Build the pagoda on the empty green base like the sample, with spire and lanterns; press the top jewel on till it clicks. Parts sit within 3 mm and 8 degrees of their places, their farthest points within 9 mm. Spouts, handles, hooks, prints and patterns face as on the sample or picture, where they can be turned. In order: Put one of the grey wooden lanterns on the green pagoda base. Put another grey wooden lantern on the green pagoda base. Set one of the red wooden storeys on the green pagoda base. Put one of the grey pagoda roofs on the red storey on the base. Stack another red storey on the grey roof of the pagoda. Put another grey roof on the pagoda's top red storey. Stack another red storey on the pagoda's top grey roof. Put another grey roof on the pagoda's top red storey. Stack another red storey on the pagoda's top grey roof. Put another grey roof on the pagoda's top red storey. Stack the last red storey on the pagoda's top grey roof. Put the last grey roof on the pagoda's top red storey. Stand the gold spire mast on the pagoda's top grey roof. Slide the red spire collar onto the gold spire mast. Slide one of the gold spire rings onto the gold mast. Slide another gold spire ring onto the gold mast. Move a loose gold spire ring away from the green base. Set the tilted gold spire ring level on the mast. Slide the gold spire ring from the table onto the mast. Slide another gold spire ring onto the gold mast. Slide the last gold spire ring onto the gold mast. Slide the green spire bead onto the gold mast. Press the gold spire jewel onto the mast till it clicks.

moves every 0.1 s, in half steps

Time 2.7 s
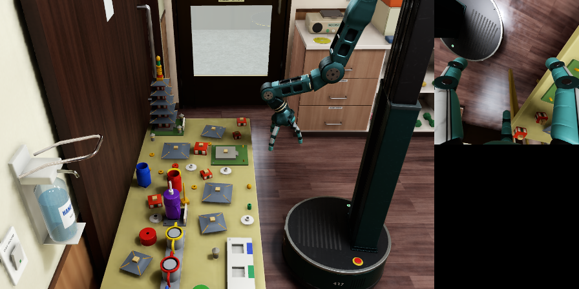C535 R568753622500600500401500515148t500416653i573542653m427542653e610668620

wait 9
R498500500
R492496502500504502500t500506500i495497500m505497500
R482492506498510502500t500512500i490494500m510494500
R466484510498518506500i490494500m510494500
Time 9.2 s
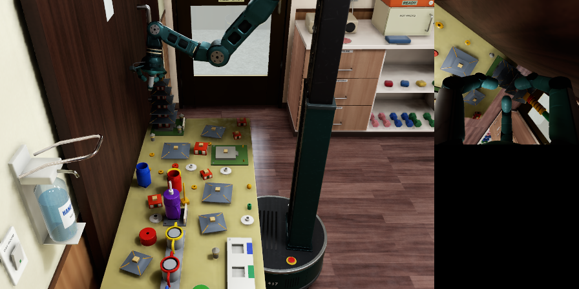C535 R425692641475591532492465593033t500475637i521512637m479512637e499653628

hold
hold
hold
hold
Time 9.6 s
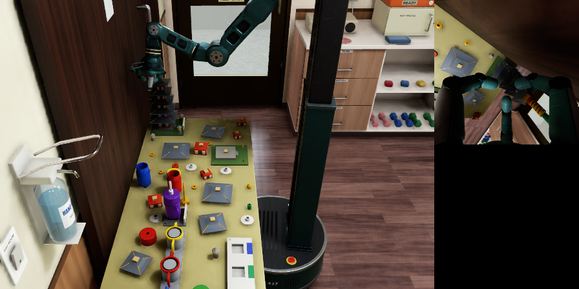C535 R424693641475591532492465593033t500475637i521512637m479512637e499653628

hold
hold
R498506500
R500514502e500514500
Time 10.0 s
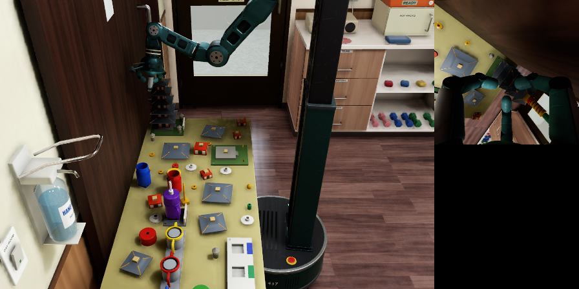C535 R424693641475591532492465593033t500475637i521512637m479512637e499653628

R502524500e500528500
R500534500e500538500
R500542500e500542500
R500552500e502544500
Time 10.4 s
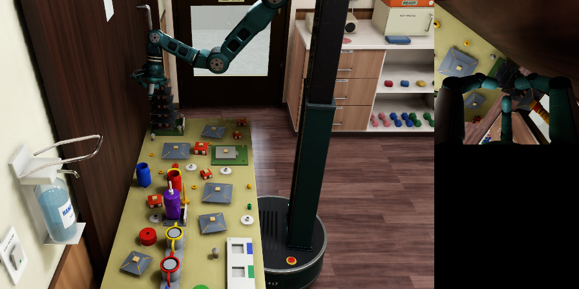C535 R424702641475591532492465593033t500475637i521512637m479512637e499661628

R500550500e502542500
R500544500e500540500
R500540500e500540500
R500540500e500540500
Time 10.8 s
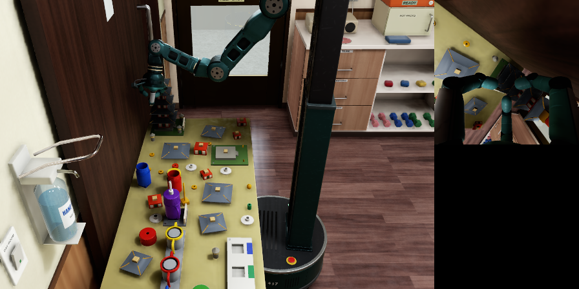C535 R424712641475591532492465593033t500475637i521512637m479512637e500670628

R500540500e500540500
R500540500e500540500
R500540500e500540500
R500538500e500540500
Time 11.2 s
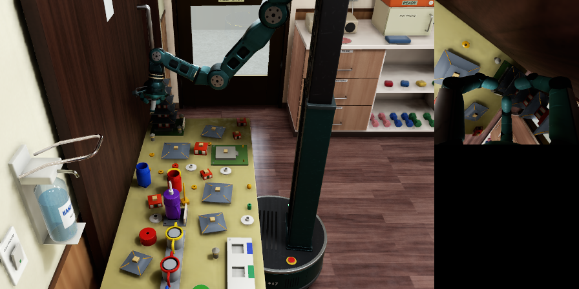C535 R424720641475591532492465593033t500475637i521512637m479512637e500678628

R500538500e500540500
R500540500e500540500
R500538500e500540500
R500538500e500540500
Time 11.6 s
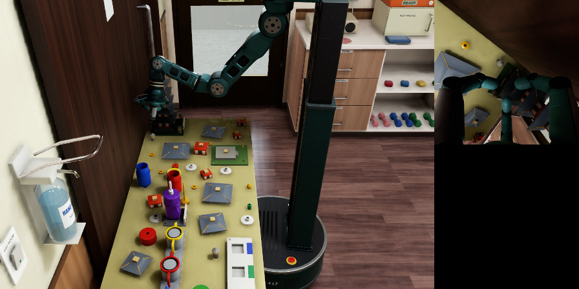C535 R424729641475591532492465593033t500475637i521512637m479512637e500687628

R500538500e500540500
R500540500e500540500
R500540500e500540500
R500540500e500540500
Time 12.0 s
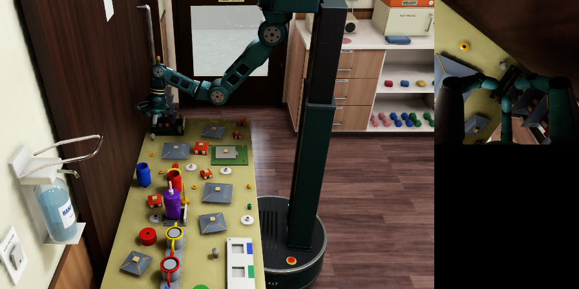C535 R424738641475591532492465593033t500475637i521512637m479512637e500696628

R500540500e500540500
R500536500e500540500
R500528500e496538500
R500516500e496526500
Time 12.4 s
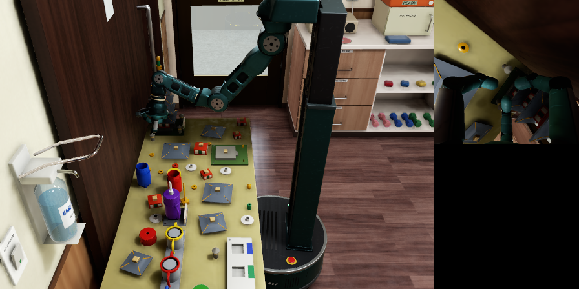C535 R424744641475591532492465593033t500475637i521512637m479512637e499704628

hold
hold
hold
hold
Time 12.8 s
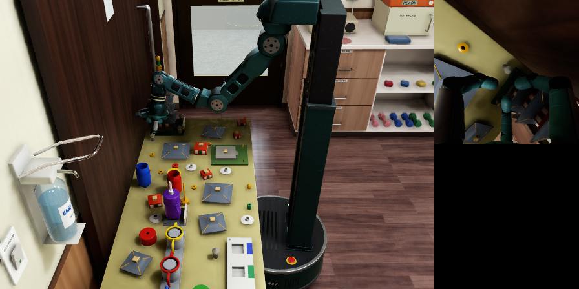C535 R424745641475591532492465593033t500475637i521512637m479512637e499706628

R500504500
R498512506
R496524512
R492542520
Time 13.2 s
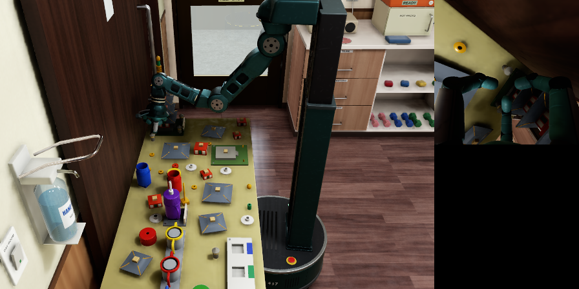C535 R424749643475591532492465593033t500475637i521512637m479512637e499706628

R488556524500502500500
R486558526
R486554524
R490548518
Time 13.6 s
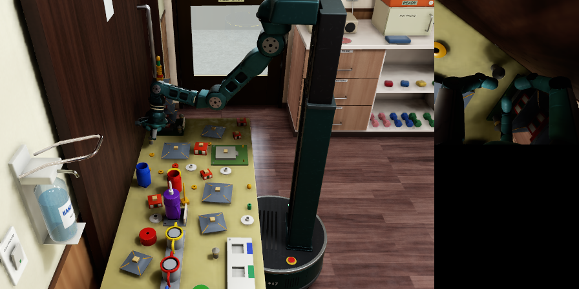C535 R421761648476591533493465593033t500475637i521512637m479512637e498704631

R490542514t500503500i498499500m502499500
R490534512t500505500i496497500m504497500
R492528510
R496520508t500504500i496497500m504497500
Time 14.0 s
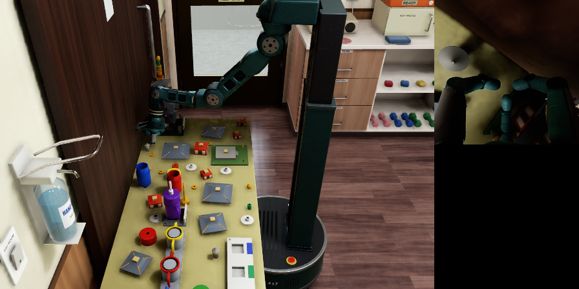C535 R419768651476591533493465593024t500480637i518510637m482510637e495702632

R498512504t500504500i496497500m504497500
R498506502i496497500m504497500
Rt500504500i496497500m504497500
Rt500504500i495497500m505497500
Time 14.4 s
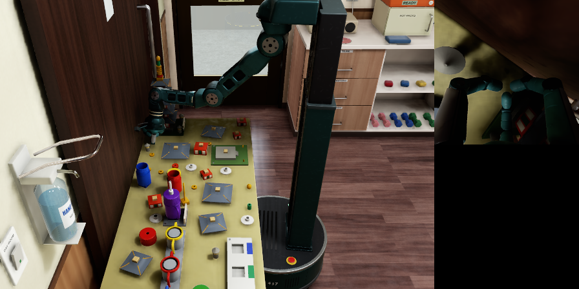C535 R418769651476591533493465593014t500484637i513508637m487508637e495701633

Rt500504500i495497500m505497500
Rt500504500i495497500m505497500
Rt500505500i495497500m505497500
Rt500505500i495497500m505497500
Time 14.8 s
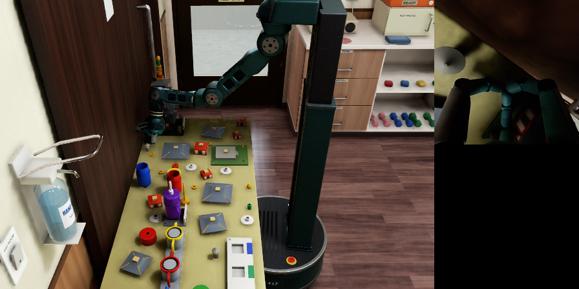C535 R418769651476591532493465593002t500489637i508504637m492504637e495701633

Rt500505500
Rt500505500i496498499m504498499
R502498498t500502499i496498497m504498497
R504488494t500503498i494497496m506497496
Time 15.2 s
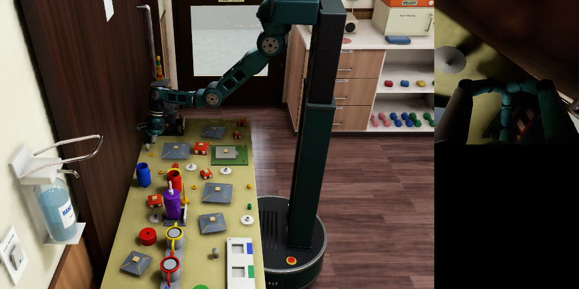C535 R419769651476591532493465593000t500492638i507504638m493504638e495701633

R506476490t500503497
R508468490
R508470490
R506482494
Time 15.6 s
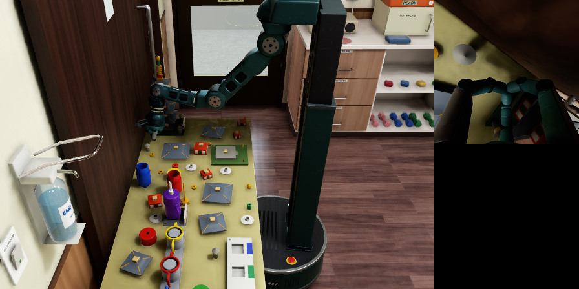C535 R420762649476591532493465593000t500492637i507504638m493504638e497704631

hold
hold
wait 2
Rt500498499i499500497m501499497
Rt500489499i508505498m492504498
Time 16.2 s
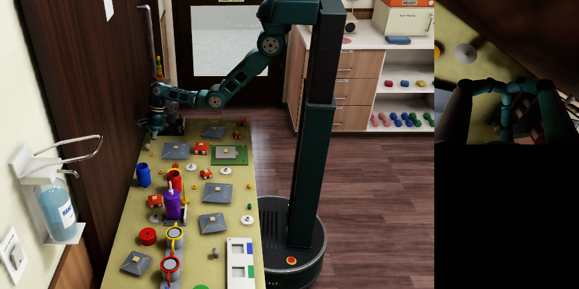C535 R420762649476591532493465593001t500491637i507504638m493504638e497704631

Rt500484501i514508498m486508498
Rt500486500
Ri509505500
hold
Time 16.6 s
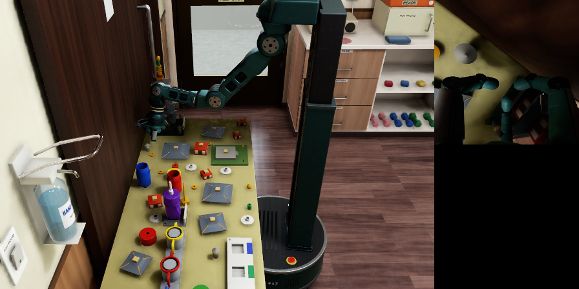C535 R420762649476591532493465593031t500476637i520512636m480512636e497704631

hold
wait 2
R500498498
R502490492496498502500
R504480482492494506500
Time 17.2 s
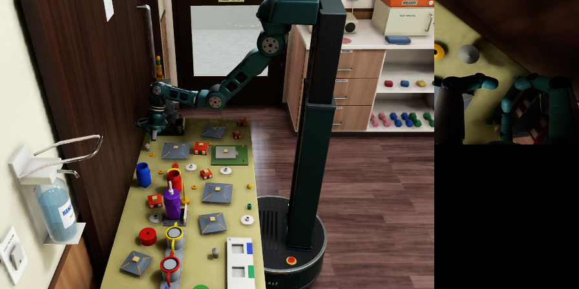C535 R421761647474592530492467594032t500475636i521512636m479512636e498704631

R505472462488492510500
R505472444486492512500
R499484436486496512500
R495500436488500508500
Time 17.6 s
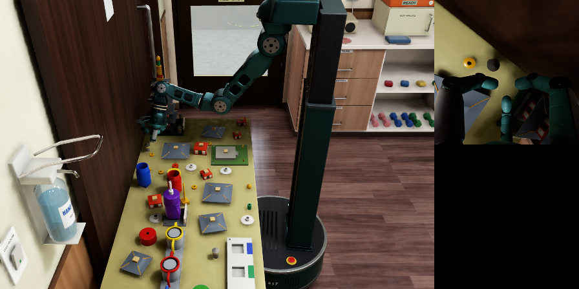C535 R421756635466592520491475596032t500475636i521512636m479512636e503708629

R491516446490502506500
R487526460494502506500
R484536482496500504500
R484540498t500503500i498499500m502499500
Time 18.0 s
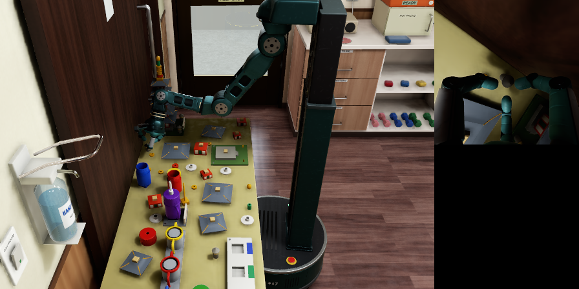C535 R418763628463591517492479597032t500475636i521512636m479512636e503709626

R484536506t500506500i496498500m504498500
R486528506
R492522504t500504500i496498500m504498500
R494514502t500503500i496498500m504498500
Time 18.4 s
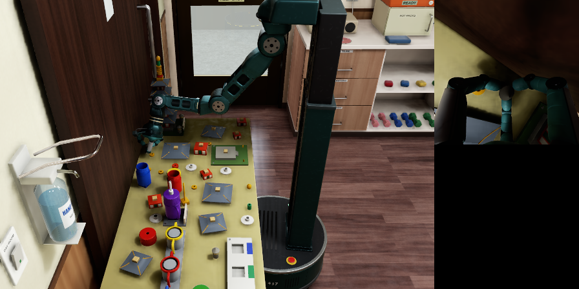C535 R415768629463591516492479597023t500481636i518510636m482510636e500707627

R498506502t500503500i496498500m504498500
Rt500503500i496498500m504498500
Rt500500499i498499499m502499499
Rt500504497i494497496m507496495
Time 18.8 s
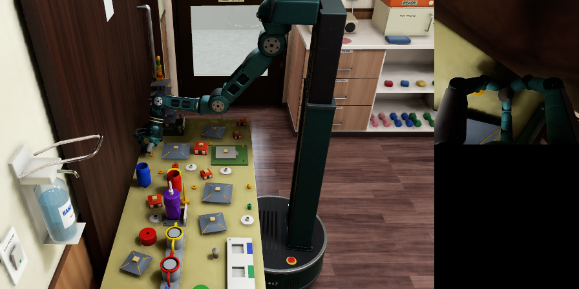C535 R415769630463591516492479597019t500482637i514508637m484509637e500706627

R500502500t500507494i491495492m511494491
Rt500509494i491495493m512493491
Rt500507495i496498497m510494492
Rt500506496i503502503m509494494
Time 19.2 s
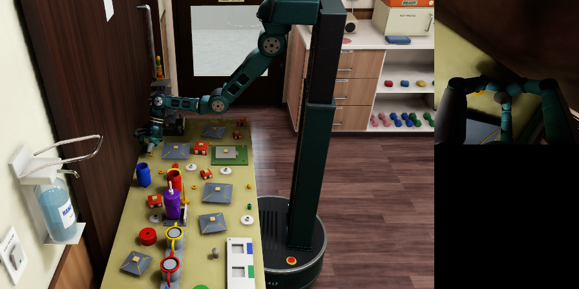C535 R415769630463591516492479597013t500482636i507504631m485509636e500706627

Ri505503505
Rt500505497i502501501m506495495
Rt500504497i501500500m505496496
R500498498m505496496
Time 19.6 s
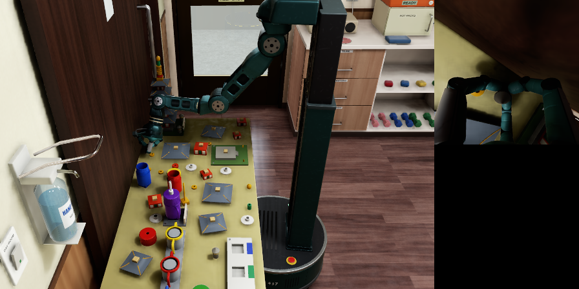C535 R415769630463591516492479597015t500482636i510506633m485509636e500706627

R506488498m505496496
R510474496m505496496
R512468494m505496496
R512470494m505496496
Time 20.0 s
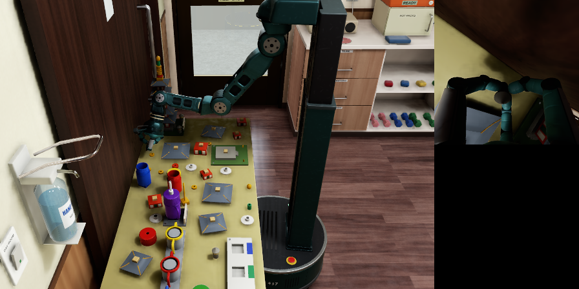C535 R417763629463591516492479597015t500482636i511506633m485509636e502708626

R508482496m505496496
Rm505496496
Rm505495496
Rm505495496
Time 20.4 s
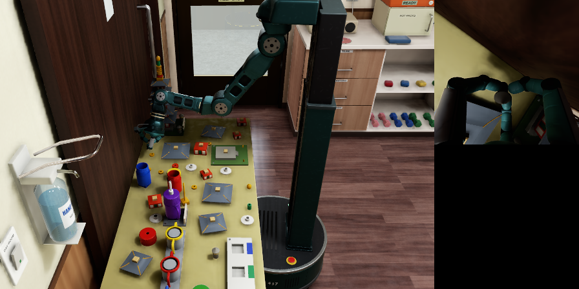C535 R418762628463591516492479597015t500482636i511506633m485509636e503709626

R502498502500502500500m505495496
R508492502498506500500m505495496
R514486502498510498500m505495496
R524478504498518494500m505495496
